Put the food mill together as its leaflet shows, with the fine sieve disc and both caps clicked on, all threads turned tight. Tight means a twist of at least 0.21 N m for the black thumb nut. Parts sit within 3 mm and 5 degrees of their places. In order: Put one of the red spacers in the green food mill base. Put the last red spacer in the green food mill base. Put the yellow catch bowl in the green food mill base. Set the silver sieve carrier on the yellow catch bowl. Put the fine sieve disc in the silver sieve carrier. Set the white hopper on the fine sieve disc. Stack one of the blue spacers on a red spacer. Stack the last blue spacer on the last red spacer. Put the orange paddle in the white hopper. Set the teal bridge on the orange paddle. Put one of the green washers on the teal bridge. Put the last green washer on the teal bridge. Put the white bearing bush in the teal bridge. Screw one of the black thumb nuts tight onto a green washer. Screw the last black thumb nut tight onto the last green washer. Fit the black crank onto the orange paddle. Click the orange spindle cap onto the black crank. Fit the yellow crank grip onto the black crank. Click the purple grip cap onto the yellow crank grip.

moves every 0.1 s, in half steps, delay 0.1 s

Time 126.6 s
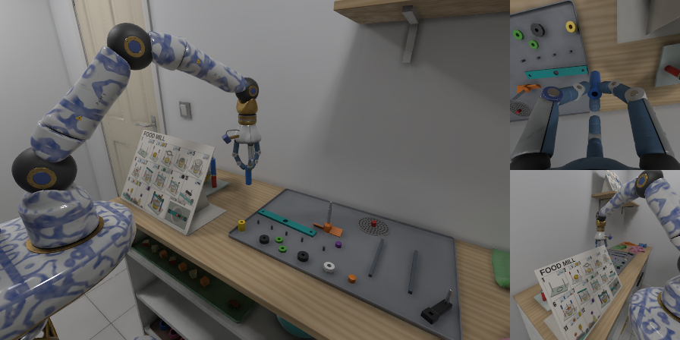C522 R492573449501600500476501597015t500484646i513508646m486508646e428485406

R415458586501512503500
R414462583501514503500
R413464585500514500500
R413470587500512500500
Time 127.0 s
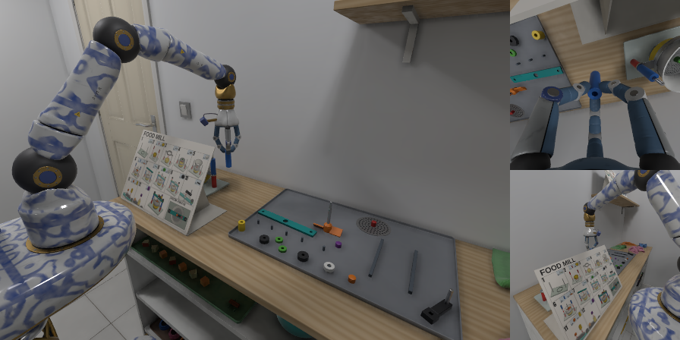C522 R473564468500600500485500599015t500484646i514507646m486508646e418482411

R411474587501510503500
R411480587501510503500
R410484588500510500500
R410490588500508500500
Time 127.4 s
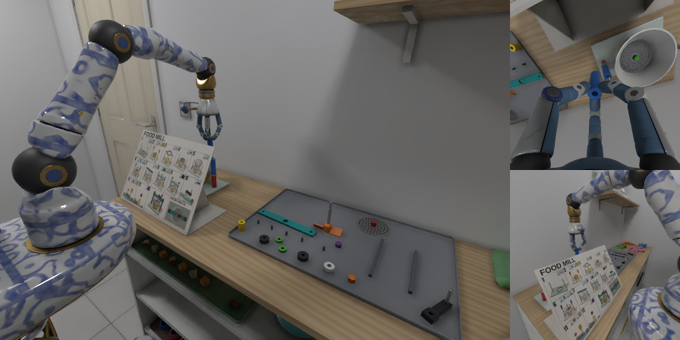C522 R454559487500600500494500600015t500484646i514507646m486508646e411483419

R408494590502508501500
R409496590502508501500
R411498587502510501500
R416502582502510501500
